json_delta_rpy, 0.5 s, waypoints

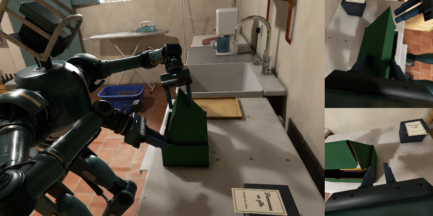R 464 -163 131, 79 17 -58, 22 -98 1, 27. L 499 31 168, 16 -57 -80, -98 -2 -18, 63. Base. Camera 600 -767 554, -19 88 -44, 98 16 -9

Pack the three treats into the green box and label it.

{"right": {"position": {"x": 48.0, "y": -47.1, "z": 29.3}, "rotation": {"roll": -7.3, "pitch": 3.5, "yaw": 26.7}}, "left": {"position": {"x": -20.7, "y": 1.3, "z": -45.1}, "rotation": {"roll": 0.4, "pitch": -8.6, "yaw": 0.0}, "grip": 0.63}}
